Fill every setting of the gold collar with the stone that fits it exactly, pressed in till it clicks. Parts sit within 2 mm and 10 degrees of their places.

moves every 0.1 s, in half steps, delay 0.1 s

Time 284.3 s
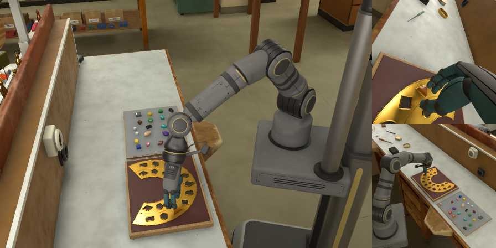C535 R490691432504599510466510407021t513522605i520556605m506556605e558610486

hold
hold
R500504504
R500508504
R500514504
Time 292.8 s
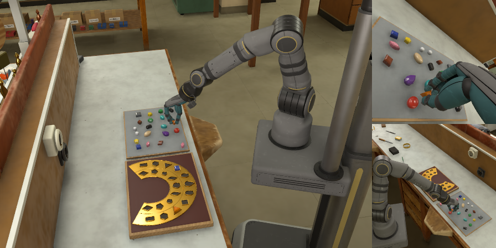C535 R486690527501600500408501540005t513529605i520548606m505545606e572601491

R489494364500532500500
R489498362500532500500
R489502362500532500500
R488506365500530500500
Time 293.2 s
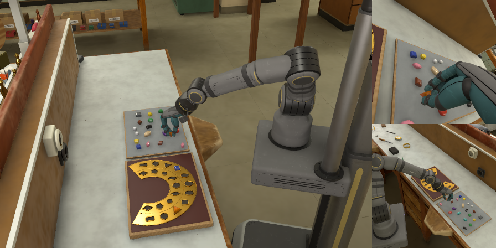C535 R484689503500600500417500556005t513529605i520548606m505545606e578617466

R489510377500530500500t499509497i499495498
R489514397500530500500
R493516424500528500500
R496514449498524501500
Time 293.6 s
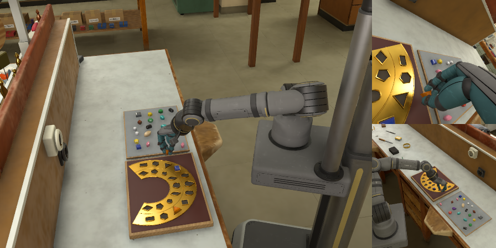C535 R482690482500600501429499571005t513528605i520547606m505545606e579631456

R497508475
hold
hold
R499500503499500498500
